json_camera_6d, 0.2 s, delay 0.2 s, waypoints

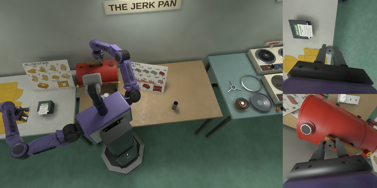R -380 -310 1593, 0 49 87, -75 57 -32, 38. L -907 191 1339, 0 49 87, 1 87 -49, 27. Base. Camera 1591, 0 -48 -88
{"right": {"position": [-0.380, -0.310, 1.593], "rotation": [0.657, 0.658, -0.367, -0.754, 0.575, -0.318], "gripper": 0.038}, "left": {"position": [-0.907, 0.191, 1.339], "rotation": [1.000, -0.013, 0.004, 0.014, 0.874, -0.485], "gripper": 0.027}, "base": [0.000, 0.000, 0.000]}

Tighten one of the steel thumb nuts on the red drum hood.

{"right": {"position": [-0.380, -0.310, 1.593], "rotation": [0.975, 0.194, -0.111, -0.223, 0.852, -0.473], "gripper": 0.038}, "left": {"position": [-0.908, 0.192, 1.339], "rotation": [1.000, -0.020, 0.011, 0.022, 0.874, -0.486], "gripper": 0.000}, "base": [0.000, 0.000, 0.000]}
